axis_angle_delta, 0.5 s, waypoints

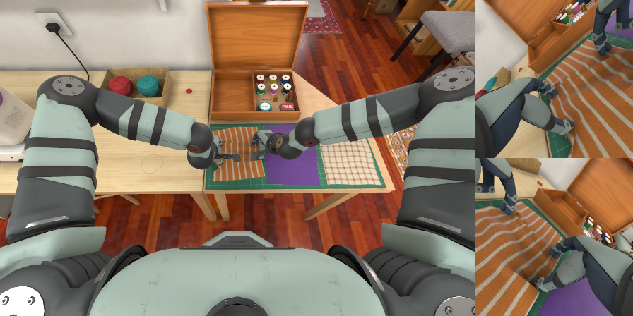R 470 -73 765, -1 22 -98, 99 15 3, 48, tips 13 5 104, 20 65 105, 5 66 104, -8 34 54. L 452 64 765, 4 -15 -99, -99 -14 -1, 57, tips 13 -2 104, 20 -71 105, 5 -73 105, -8 -34 55. Base. Head 0 62. Camera 116 -1 1363, 47 0 -88, 0 -100 0

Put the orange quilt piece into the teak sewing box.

right position: 0.9 0.1 -0.2; rotation: 0.00 -0.70 -0.72 0.2; gripper: 5.6; thumb: 0.0 0.0 0.0; index: 0.0 0.8 0.0; middle: 0.0 1.0 0.1; ring: 0.0 0.0 0.2
left position: 0.9 0.2 -0.3; rotation: -0.09 1.00 0.00 0.3; gripper: 2.2; thumb: 0.1 -1.9 -0.1; index: 0.0 1.5 -0.1; middle: 0.0 1.4 -0.1; ring: 0.0 0.0 -0.5
base: 0.0 0.0 0.0
